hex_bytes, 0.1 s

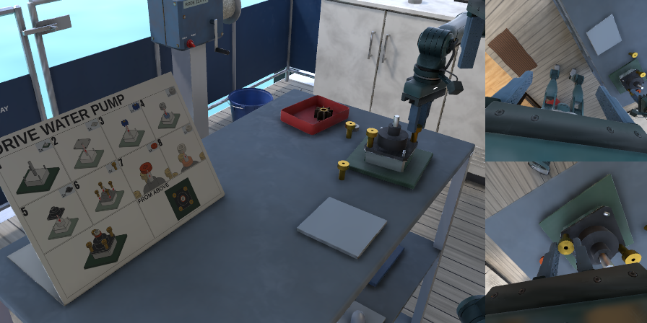R 434 548 1055, -1 100 0, -79 0 -61, 26. L 335 242 614, 0 100 0, -9 0 100, 110. Base. Camera 1510, 0 53 85, 100 -1 0

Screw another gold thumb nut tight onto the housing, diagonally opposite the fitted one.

80B803801804800A86DAD800800800800800800000800800800
